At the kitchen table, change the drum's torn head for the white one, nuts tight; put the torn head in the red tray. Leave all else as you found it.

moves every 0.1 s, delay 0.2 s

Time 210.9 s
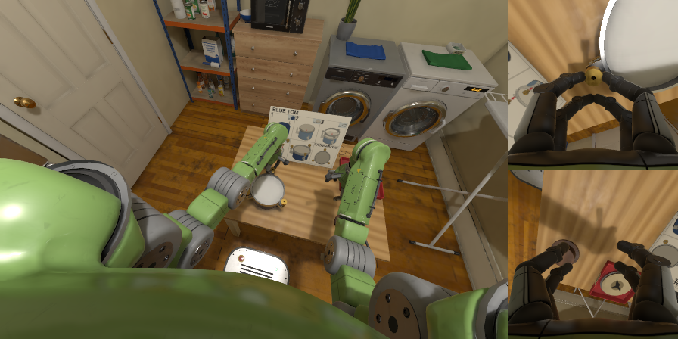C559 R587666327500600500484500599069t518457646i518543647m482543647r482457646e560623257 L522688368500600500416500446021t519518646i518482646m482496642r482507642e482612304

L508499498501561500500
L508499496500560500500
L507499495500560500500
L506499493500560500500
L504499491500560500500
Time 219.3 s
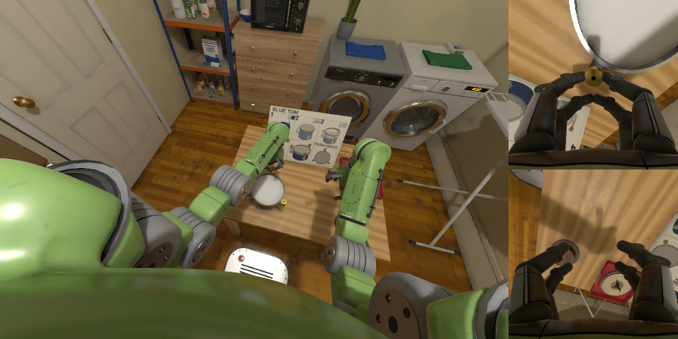C559 R587665327500600500484500599069t518457646i518543647m482543647r482457646e560623257 L524688369500600500400500493020t519518646i518482646m482494642r482506642e483611304

L507499495500558500500
L506499493501557500500
L505499492501558500500
L503499491500558500500
L501499491500556500500
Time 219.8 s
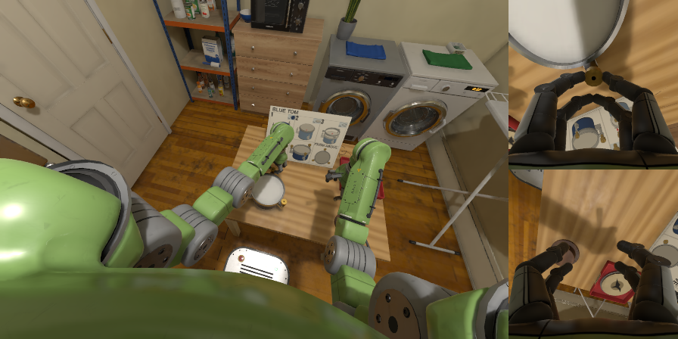C559 R587665327500600500484500599069t518457646i518543647m482543647r482457646e559623257 L528688367500600500446500584020t519518646i518482646m482494642r482506642e485614303

L500499491500550500500
L499499492500544500500
L498499494500536500500
L497499495500530500500
L497499496500523500500
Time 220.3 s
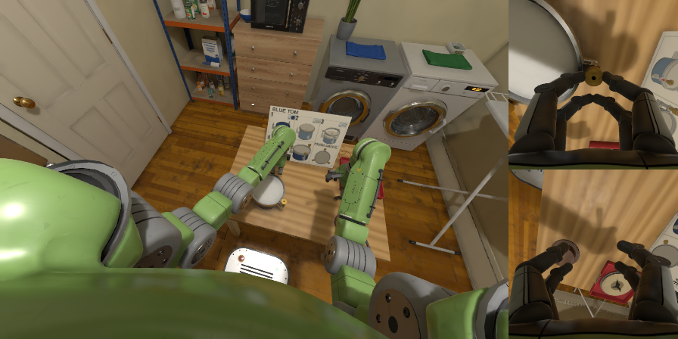C559 R587665327500600500484500599069t518457646i518543647m482543647r482457646e560623257 L529688363500600500529500596020t519518646i518482646m482494642r482506642e484617300

L498499497500517500500
L498499498500510500500
hold
hold
L499498499t499489496i501516494m500505498r500495498
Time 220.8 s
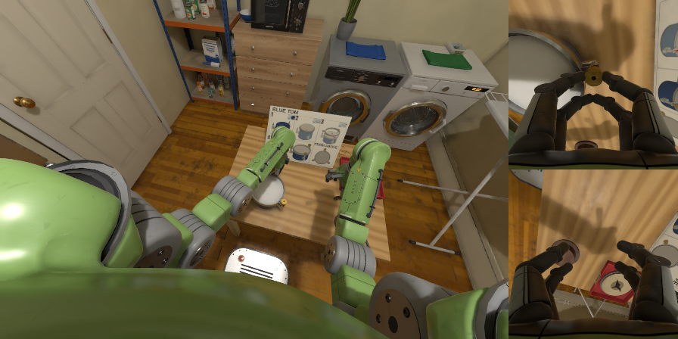C559 R587665327500600500484500599069t518457646i518543647m482543647r482457646e560623257 L528688362500600500553500585020t520518646i518482646m482494642r482506642e483618299

Lt500496499i500505498m500502499r500498499
L499497499t500501500i500499500m500499500r500501500
L499496499t500501500i500499500m500499500r500501500
L499492499t500502500i500498500m500498500r500502500
L498487499i500498500m500498500r500502500
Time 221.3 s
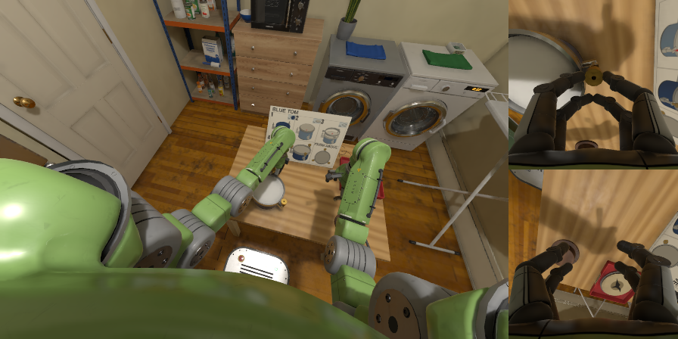C559 R587665327500600500484500599069t518457646i518543647m482543647r482457646e560623257 L528687362500600500553500585024t520520647i518480647m482493643r482507643e483618299

L494481499t500505499i500495500m500492501r500508501
L487478499t499510500i500490500m500482503r500518503
L475480499t499515500i500485500m500476503r500524503
L464485499t499517500i500482500m500475503r500525503
L455488499t500513500i500486500m500481501r500519501
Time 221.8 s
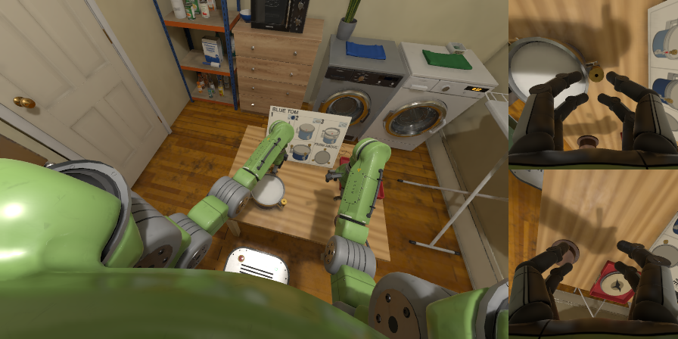C559 R587665327500600500484500599069t518457646i518543647m482543647r482457646e559623257 L522678362500600500553500585044t519531647i518471647m482477645r482523645e480617297

R499499499 L451489499t500506500m500488501
L450489499t500502500m500494500r500506500
L450489500500500501500
L449489500
L450490499
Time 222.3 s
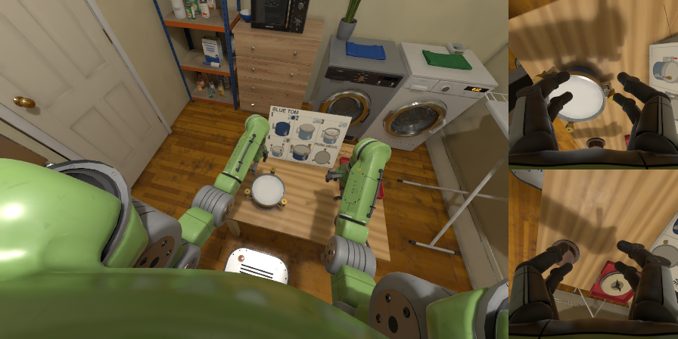C559 R587665327500600500484500599069t518457646i518543647m482543647r482457646e560623257 L498672362501600501553499585069t519543647i518457647m482458647r482542646e468619291

L450490499
L451489499
L456490499
L462492499
L473494499
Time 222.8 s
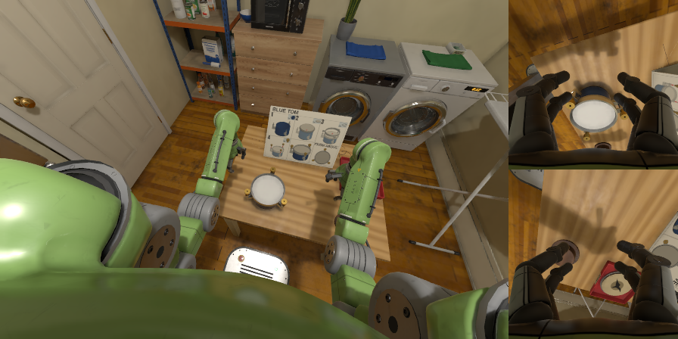C559 R587665327500600500484500599069t518457646i518543647m482543647r482457646e560623258 L472667362501600500553499585070t519543647i518457647m482457647r482543647e460619287

L483496499
L492497500
hold
hold
hold
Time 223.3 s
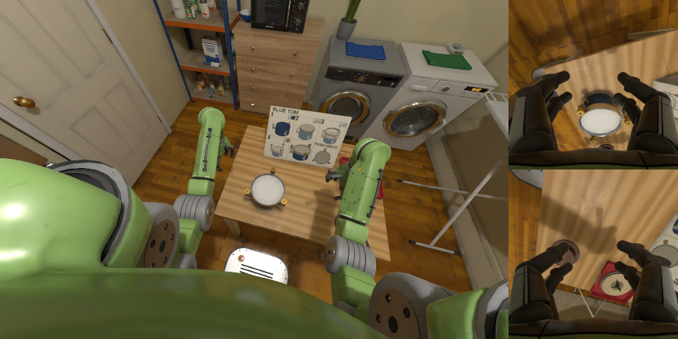C559 R587665327500600500484500599069t518457646i518543647m482543647r482457646e560623257 L464665362500600500553500585070t519543647i518457647m482457647r482543647e458618287

hold
hold
hold
hold
hold
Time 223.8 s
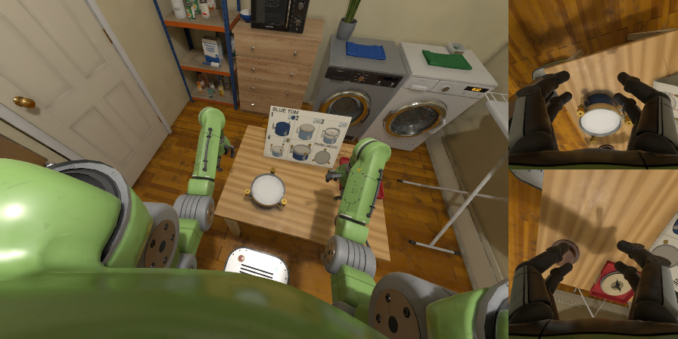C559 R587665327500600500484500599069t518457646i518543647m482543647r482457646e560623257 L464665362500600500553500585070t519543647i518457647m482457647r482543647e458618287

hold
hold
hold
hold
hold
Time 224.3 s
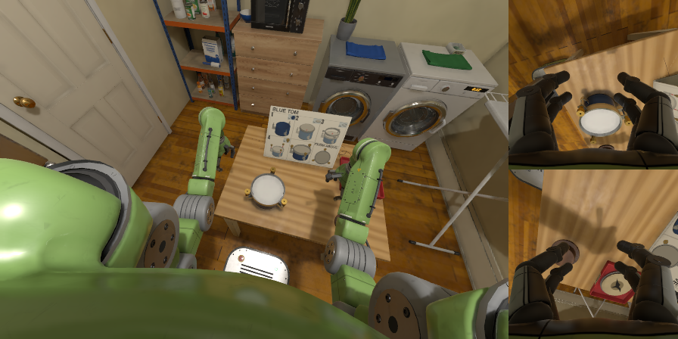C559 R587665327500600500484500599069t518457646i518543647m482543647r482457646e560623257 L464665362500600500553500585070t519543647i518457647m482457647r482543647e458618287

done
